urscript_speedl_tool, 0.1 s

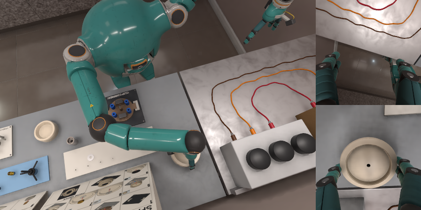R 97 802 96, 0 100 0, -29 0 96, 120, tips 0 -69 147, 12 68 148, -12 68 147. L 425 633 575, 0 100 0, -85 0 -53, 126, tips 0 75 145, 12 -74 147, -12 -74 147. Base. Camera 840, -3 93 36, 100 3 0

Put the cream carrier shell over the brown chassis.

speedl(in_tool([0.001, 0.010, -0.119, 0.00, 0.00, 0.00]), a=5) # right
rq_move(43) # right
set_thumb([0.000, 0.000, 0.000]) # right
set_index([0.000, -0.010, -0.002]) # right
set_middle([0.000, -0.010, -0.002]) # right
speedl(in_tool([0.000, 0.000, 0.000, 0.00, 0.00, 0.00]), a=5) # left
rq_move(0) # left
set_thumb([0.000, 0.000, 0.000]) # left
set_index([0.000, 0.000, 0.000]) # left
set_middle([0.000, 0.000, 0.000]) # left
set_base([0.000, 0.000, 0.00])
